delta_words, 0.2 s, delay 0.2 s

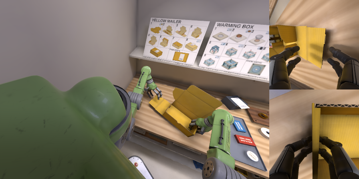R 457 719 264, -14 98 13, -72 -19 67, 2, tips 18 -10 145, 18 9 145, -18 8 146, -18 -11 146. L 190 650 525, 38 85 -37, -61 53 59, 80, tips 18 48 146, 18 -48 146, -18 -48 147, -18 48 147. Base. Head 54 46. Camera 741, 0 73 69, 100 0 0

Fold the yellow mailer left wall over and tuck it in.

R right 0 tipaway 0 close 2t500530481i500460470m500459467r500541471 L right 16 down 37 near 15 close 1t500500500i500500500m500500500r500500500 B500500500
